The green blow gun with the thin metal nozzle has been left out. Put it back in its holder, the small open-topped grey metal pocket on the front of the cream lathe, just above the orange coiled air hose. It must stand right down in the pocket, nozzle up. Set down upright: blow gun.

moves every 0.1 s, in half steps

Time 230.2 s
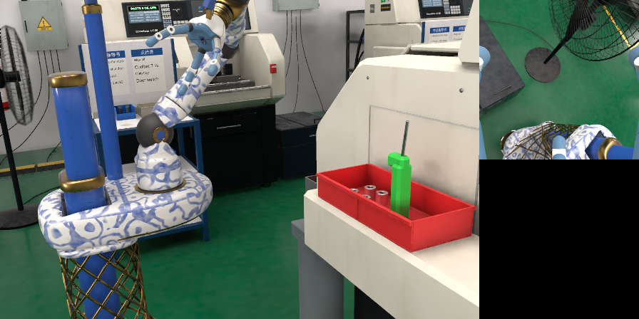C516 R468519499452561436418495557142t500418647i571541647m429541647e486513613

hold
R509502498502496500500t500506500i495497500m505497500
R522508492503490503500t500512500i490494500m510494500
R535512489507484508500i490494500m510494500
R546514487508478510500t500509499i491495499m509495499
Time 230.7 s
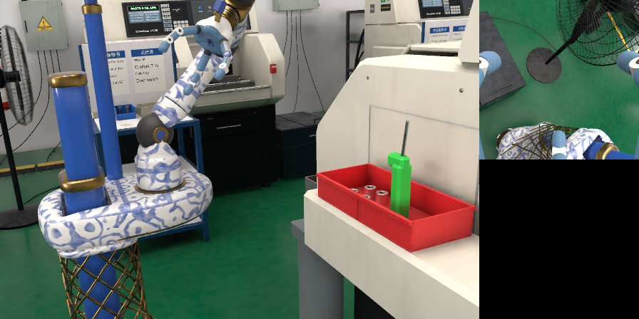C516 R474521498456561435413490549124t500430647i561535647m439535647e485512613

R550516486510472510500t500506500i491495500m509495500
R550516486512470511500t500506500i490495500m510495500
R550514488512468513500t500506500i490494500m510494500
R548512488510466512500t500507500i490494500m510494500
R543512491510466512500t500507500i496498500m504498500
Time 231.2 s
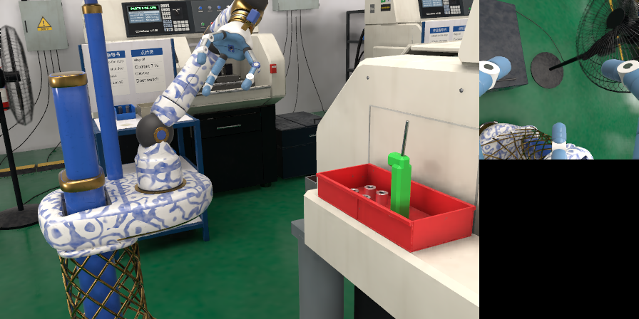C516 R488525495468563429405475520097t500439647i547527647m453527647e482509612

R541512492510468512500t500508500i496498500m504498500
R541512492509468514500t500508500
R539510492509468514500i486492498m514492498
R537510492509466514500t500498500i499499500m501499500
R537508492507466514500t500501500
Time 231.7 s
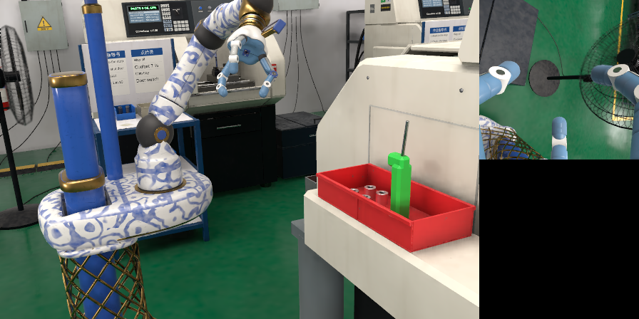C516 R498528493480565427408463492078t500447647i539522646m462522646e477505610

R536510493507466514500
R536510493505468513500
R534508493505468513500
R535508491505466515500
R533510491505466515500
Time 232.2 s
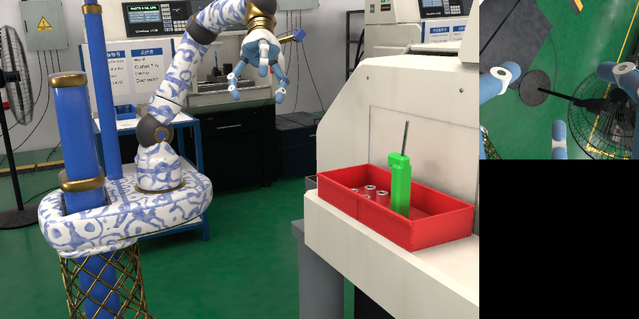C516 R509531491495567426423450460086t500448647i544525647m456525647e471500606

R534510493505468515500
R534510493503468513500
R535510491503466513500
R533510491503466515500
R533510489503466515500
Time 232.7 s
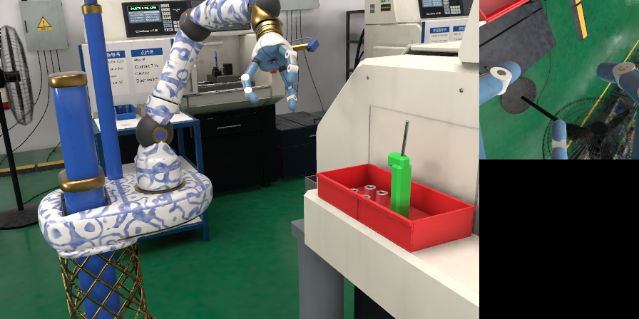C516 R519534489507570429448442438086t500448647i544525647m456525647e467497600

R535512491501466515500
R533510489501468515500
R535510489501468515500
R536512487501466515500
R534512487499466514500
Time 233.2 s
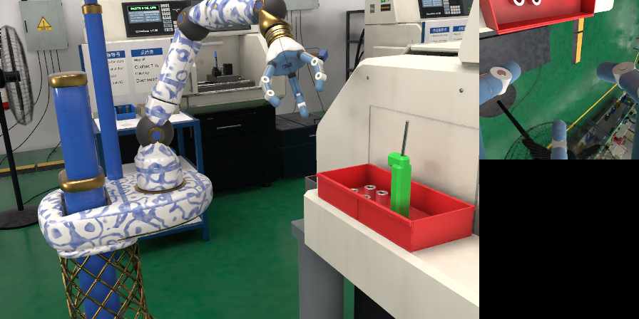C516 R528537487517572432475437427086t500448647i544525647m456525647e467497593

R534512485499466514500
R536514485499466514500
R536516483499466514500
R537516481497466514500
R538516477497466514500
